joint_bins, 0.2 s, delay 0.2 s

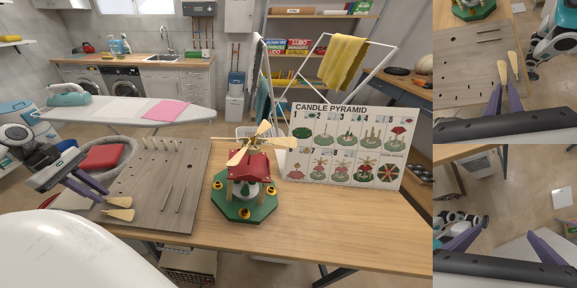R joints 50 124 -57 133 -75 75 -167, 222 -458 133, 0 0 -100, 1 -100 0, 128. L joints 115 130 -110 103 103 -93 -89, 200 518 53, 20 -44 -88, -91 -41 0, 17. Torso joints 390. Base. Head 31 39. Camera 143 45 510, 66 40 -63, 52 -85 0

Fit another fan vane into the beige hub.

128 128 128 128 128 128 128 255 128 128 128 128 128 128 128 34 128 128 128 128 128 128
